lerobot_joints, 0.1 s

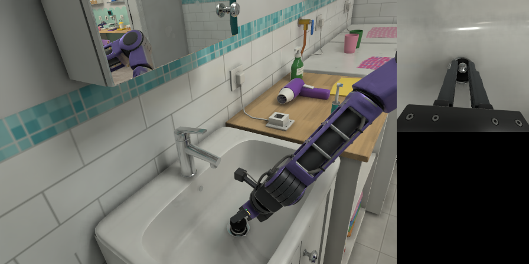R joints -133 -70 -125 113 -132 47 -79, 600 -51 749, 59 -11 -80, -18 -98 0, 19. Torso joints 77. Camera 282 410 1347, 59 -64 -49, -78 -62 -13
{"j1.pos": -132.8, "j2.pos": -70.0, "j3.pos": -125.3, "j4.pos": 113.0, "j5.pos": -132.0, "j6.pos": 46.7, "j7.pos": -79.1, "grip.pos": 24, "t1.pos": 77.3}

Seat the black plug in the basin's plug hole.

{"j1.pos": -133.1, "j2.pos": -71.4, "j3.pos": -125.9, "j4.pos": 112.5, "j5.pos": -133.7, "j6.pos": 47.0, "j7.pos": -78.5, "grip.pos": 0, "t1.pos": 77.3}
